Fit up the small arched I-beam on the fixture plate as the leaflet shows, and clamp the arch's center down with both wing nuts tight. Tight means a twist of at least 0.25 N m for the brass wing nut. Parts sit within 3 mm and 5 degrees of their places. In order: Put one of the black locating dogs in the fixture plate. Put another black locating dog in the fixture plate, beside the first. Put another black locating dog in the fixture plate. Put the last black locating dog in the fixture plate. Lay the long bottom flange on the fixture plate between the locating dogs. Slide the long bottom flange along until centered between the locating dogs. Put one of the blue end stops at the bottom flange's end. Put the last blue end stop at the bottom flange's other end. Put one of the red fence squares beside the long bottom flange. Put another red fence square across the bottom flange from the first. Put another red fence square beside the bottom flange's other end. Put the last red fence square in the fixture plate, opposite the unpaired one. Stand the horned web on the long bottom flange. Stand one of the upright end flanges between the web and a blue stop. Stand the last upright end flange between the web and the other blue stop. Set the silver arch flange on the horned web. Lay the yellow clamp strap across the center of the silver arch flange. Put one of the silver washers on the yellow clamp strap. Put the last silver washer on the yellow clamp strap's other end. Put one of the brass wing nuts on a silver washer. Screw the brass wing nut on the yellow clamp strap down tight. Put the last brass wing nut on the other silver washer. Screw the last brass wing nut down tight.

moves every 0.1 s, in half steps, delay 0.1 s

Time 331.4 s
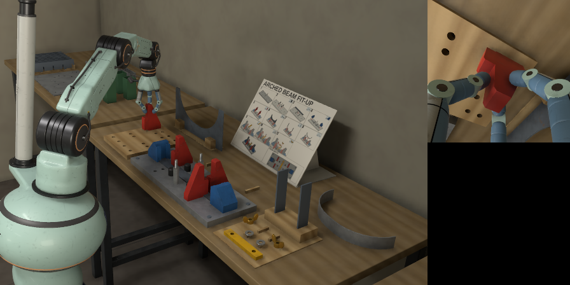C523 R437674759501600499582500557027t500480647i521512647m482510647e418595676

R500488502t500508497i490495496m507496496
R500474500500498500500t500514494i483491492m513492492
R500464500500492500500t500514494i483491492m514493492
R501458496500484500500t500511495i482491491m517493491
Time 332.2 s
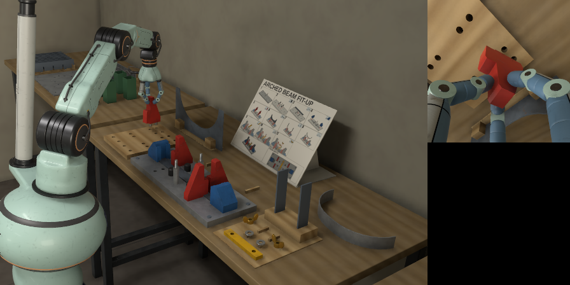C523 R439663756501600500565499576019t500485645i519510646m484507645e419587672

R528454418502424500500
R530454407500420500500i475489485
R529458401500420498500
R528460395502422498500
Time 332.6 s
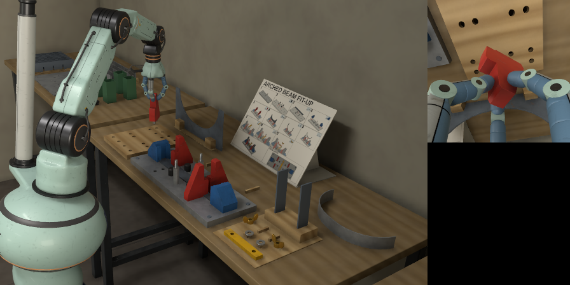C523 R445652736500600503504497600019t500486645i518510646m484508645e420569656

R525464394500424500500
R523466390500422500500i474489485m524491486
R515472390500422500500
R506478389500422500500
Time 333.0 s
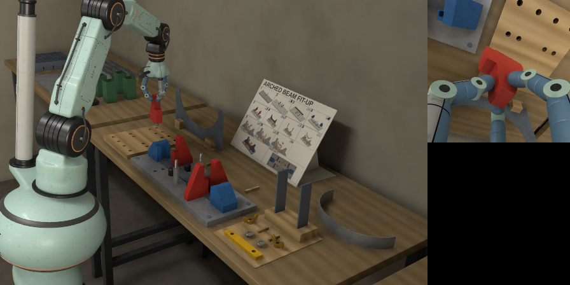C523 R450645712498600505448495585019t500486645i518510646m484508645e419555637

R498488389498422502500
R492496390498422502500m525492486
R491508394498422500500
R496520399498422500500
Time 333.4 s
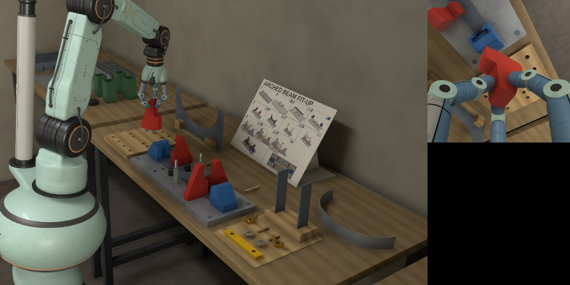C523 R449644688495600503410494542019t500486645i518510646m484508645e415547619

R515532412498424502500
R534540429496428503500t500512494i473490484m525492485
R545550447496432501500
R548558461498432500500
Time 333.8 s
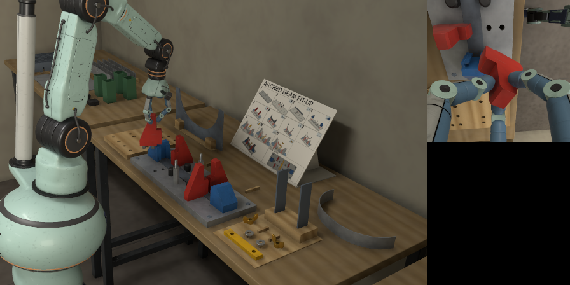C523 R453652670492600499401492487019t500487645i518511646m484508646e412545611

R535556477498440500500
R522550488498450498500
R509536496500466498500
R504522497500478500500t499511495m526493485
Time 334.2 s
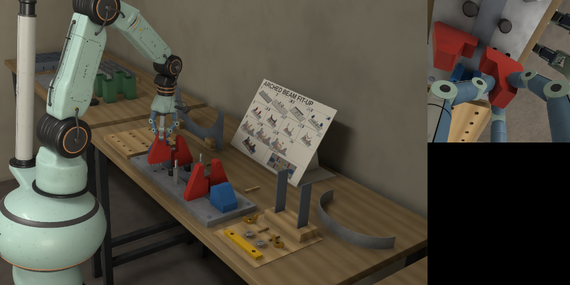C523 R460664665493600495415491449019t500487645i518511646m484508646e419547617

R500510498
hold
hold
hold
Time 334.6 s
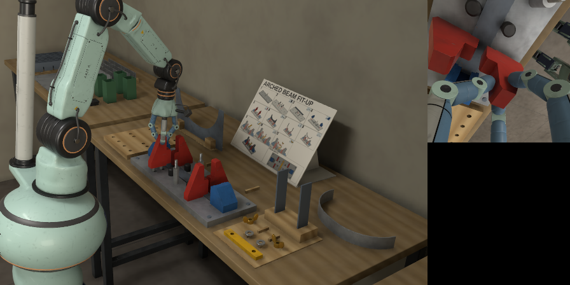C523 R460667665493600495418491443019t500487645i518511646m484509646e421548619

R505500505500496498500
R508502511502494498500t499510495i473490484m526494486
R506510509502496498500
R503518504
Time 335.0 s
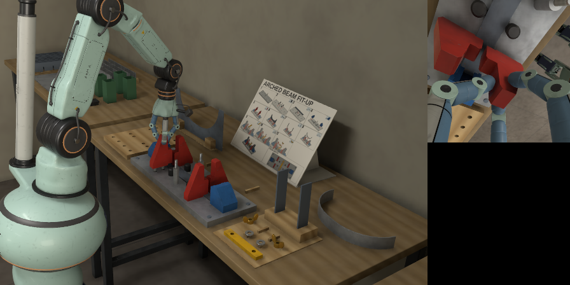C523 R461667667494600495420493441019t500487645i518511646m484509646e421549620

R500522500
R500518500
R500510500
Rt499509495m526494485
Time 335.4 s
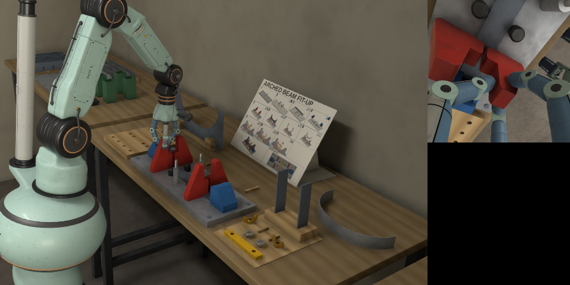C523 R461672667495600495420493441019t500487645i518511646m484509646e423550622

hold
R500502500
R500504500t499506497i479491489m520496490
R500502500t500502499i492497497m507499497
R500496500t500499500i501500500m499500500
R500486500t500497500i502502500m498501500
R500472500t500495500i504502500m496502500
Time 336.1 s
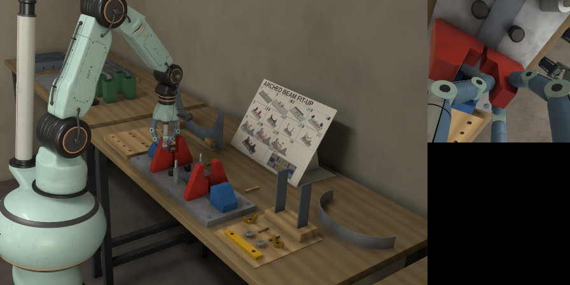C523 R461671667495600495420493441021t500486645i519511646m483509646e423550622

R498456500498508498500t500491501i505503500m495504500
R500448502498520498500t500492501
R504456509495544497500t500494501i499500500
R506470519491568496500i498499500m499500501
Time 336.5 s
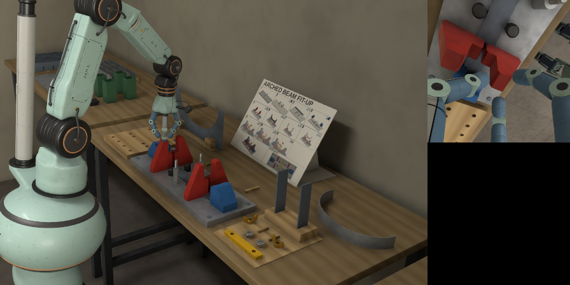C523 R461663667495600495416493446034t500477646i524514647m479513646e419548618

R510484533489580496500
R512492547489584498500
R517498562490584500500
R521504573490582502500t500499500
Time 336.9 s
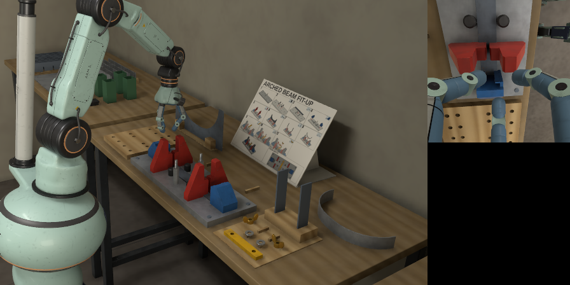C523 R463658673494599490400494501035t500475646i522513647m477513647e422550622

R525512583488582502500
R529518594489584504500
R532524598491584506500
R532526598493582507500
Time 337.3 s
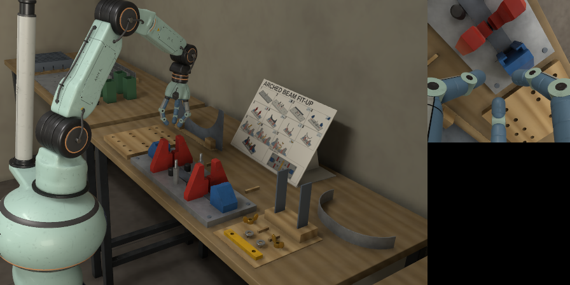C523 R469660691486598487420496560036t500474646i522513647m477513647e431560637

R532526598494582509500
R532526600496584509500
R535526601498584511500
R535524603500584510500
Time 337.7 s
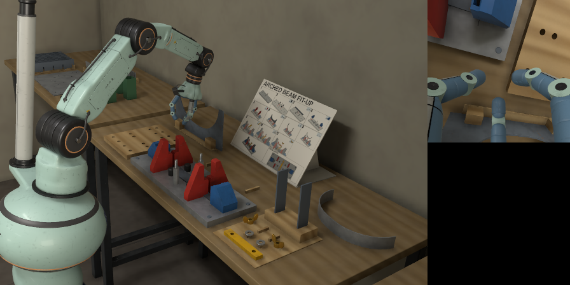C523 R475665713473596493470498596036t500474646i522513647m477513647e442577652

R537524605500584512500
R538526609502584512500
R535530603506580511500
R531532592508576509500
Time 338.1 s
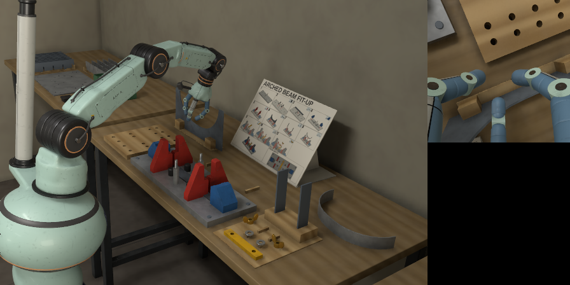C523 R483670737467594511532501595036t500474646i522513647m477513647e450600662

R525536571508568509500
R519536547507556507500
R513530526507540503500
R506524511506526501500
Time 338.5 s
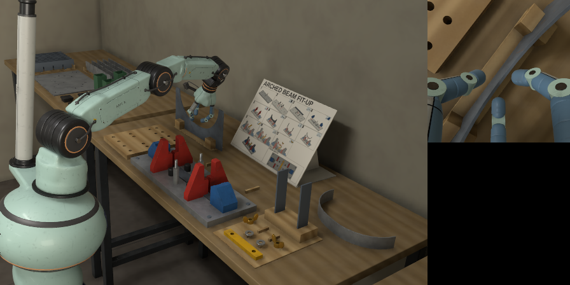C523 R488678753471591530574502567036t500474646i522513647m477513647e452613666

R503512506504514499500
hold
hold
hold
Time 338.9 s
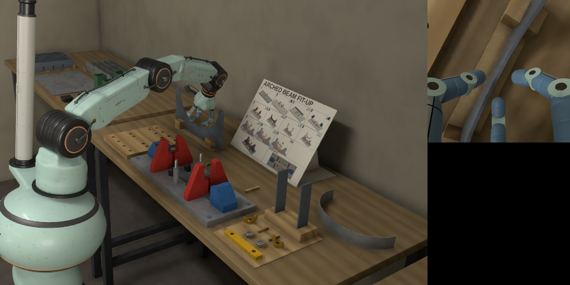C523 R489681755474590535581501558036t500474646i522513647m477513647e452610665

R502508500t500504500i496497500m505497499
R502520500
R502530500t500504500i496497500m505497500
R502534498t500504500i496498500m504498500
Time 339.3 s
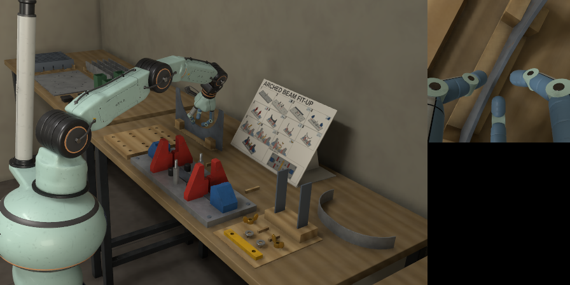C523 R489683755475590535581500558029t500477646i520511647m481511646e452611666

R502532498t500504500i496498500m504498500
R502522500t500504500i495498500m505498500
R500512500t500504500i495498500m504498500
Rt500504500i495497500m504498500
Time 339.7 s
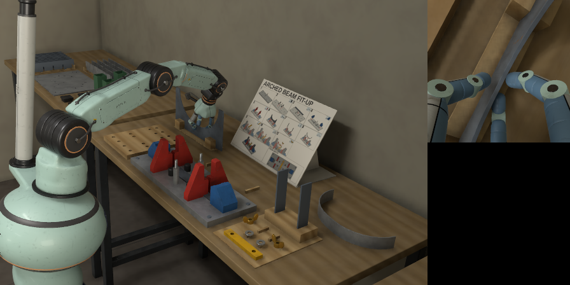C523 R489690754474590535581500558019t500482646i515509647m485508647e453614666

Rt500504501i496497500m504497500
Rt500504500i495497500m504497500
Rt500505500i495497500m505497500
Rt500505500i495497500m500500499
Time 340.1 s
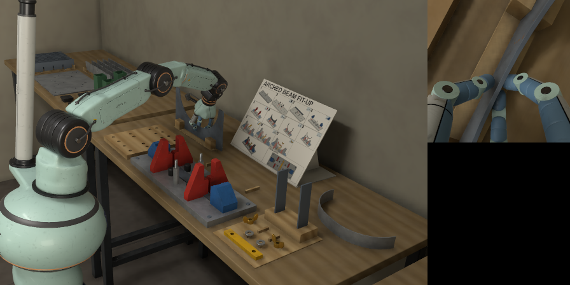C523 R489690754475590535581500558009t500486647i511506647m489506647e453614666

Rt500500499i494496499m499500499
R500500500t500512493i485490489m516490490
Rt500523485i472482475m530482477
Rt500532476i466478462m536478464
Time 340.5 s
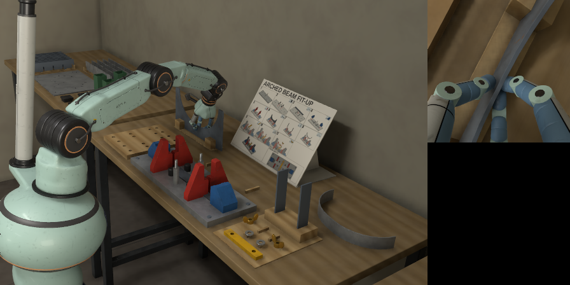C523 R489690754475590535581500558003t500488646i505505647m492505646e453614666

Rt500531477
Rt500530478m534480466
R500494500
R500482500
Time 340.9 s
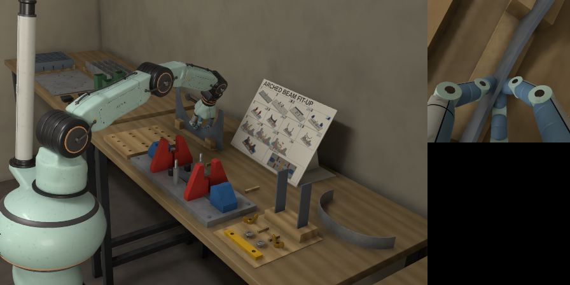C523 R489691755475590535581500558000t500490645i504504646m495504645e453614666

R500466500
R500446498
R500438498
R502436498
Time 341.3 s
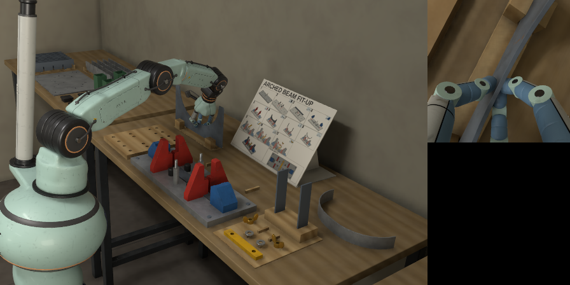C523 R489687755474590535581501558000t500489645i504504646m495504645e452611666

R501448496
R502466498
hold
hold
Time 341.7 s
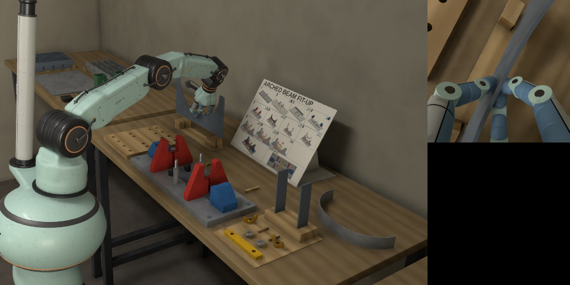C523 R489677754475590535581500558000t500489645i504504646m495504645e452608665

hold
hold
hold
R499492496
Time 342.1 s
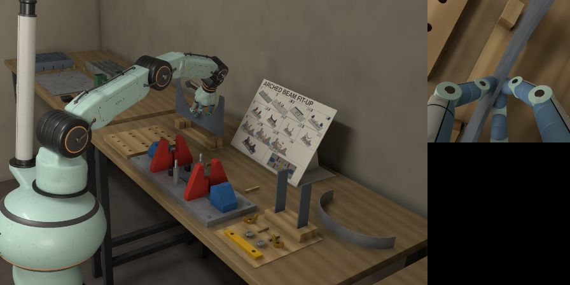C523 R489677755475590535581500558000t500489645i504504646m495504645e452608665

R499490494
R499490496
hold
hold
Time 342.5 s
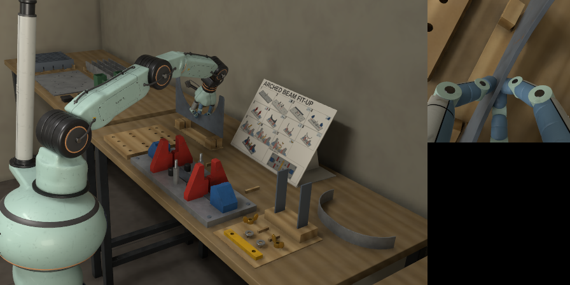C523 R489676754475590535581500558000t500489645i504504646m495504645e452607665

R497486484
R494478467
R490464445
R484454426
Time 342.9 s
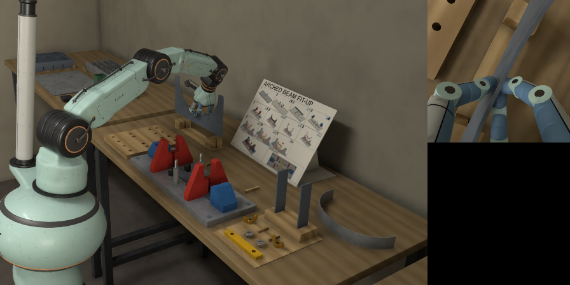C523 R488675750475590535581500558000t500489645i504504646m495504645e451602663

R483446408
R485444395
R490444388
R493444385
